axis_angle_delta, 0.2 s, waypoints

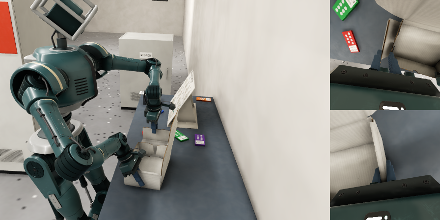R 394 -117 27, 50 -1 -87, -1 -100 1, 9. L 390 133 149, 0 19 -98, -2 -98 -19, 20. Base. Camera 627 -982 753, -15 90 -40, 98 18 4

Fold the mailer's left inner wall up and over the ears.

right position: 0.0 -0.1 -0.5; rotation: -0.34 -0.94 0.00 1.4; gripper: 0.0
left position: 0.4 5.5 1.1; rotation: -1.00 0.04 0.00 9.9
